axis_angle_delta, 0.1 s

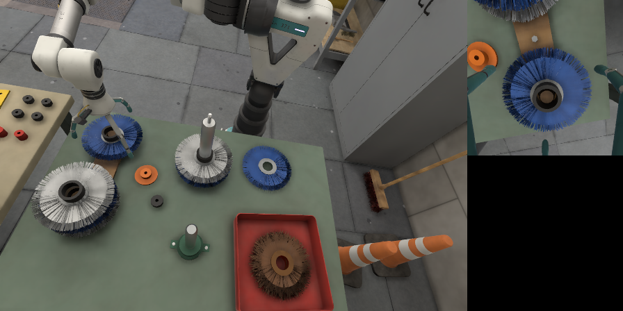R 367 -476 49, 0 0 -100, -56 -83 0, 175, tips 0 -116 187, 100 58 187, -100 58 187. Base. Camera 785 -73 782, -54 3 -84, -21 96 17

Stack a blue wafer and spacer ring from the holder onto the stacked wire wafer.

position: -0.1 -0.2 -1.7; rotation: -0.89 -0.36 -0.28 0.2; thumb: 0.0 0.0 0.0; index: 0.0 0.0 0.0; middle: 0.0 0.0 0.0
base: 0.0 0.0 0.0
